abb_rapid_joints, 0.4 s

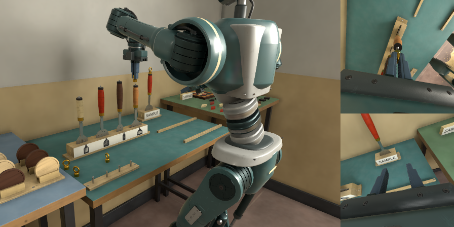R joints 32 78 -61 129 0 -54 87, 474 -331 207, 87 -7 -50, -9 -100 0, 42. L joints 104 1 -105 57 110 -86 153, 545 -17 307, 0 0 -100, -99 -16 0, 6. Torso joints 423. Base. Camera -373 782 502, 62 -72 -30, -75 -66 4
T_ROB_R: MoveAbsJ [32.1,78.5,-61.0,129.3,-0.1,-53.7,87.1], vmax, fine, tool0;
T_ROB_R: g_MoveTo 42.5;
T_ROB_L: MoveAbsJ [104.5,0.5,-105.2,56.9,110.1,-85.8,153.1], vmax, fine, tool0;
T_ROB_L: g_MoveTo 5.7;
Set_torso [422.6];
Set_base [0.0,0.0,0.0];

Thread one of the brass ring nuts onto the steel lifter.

T_ROB_L: MoveAbsJ [103.4,-0.4,-105.2,55.6,109.5,-85.3,153.0], vmax, fine, tool0;
T_ROB_L: g_MoveTo 0.4;
Set_base [0.0,0.2,0.0];
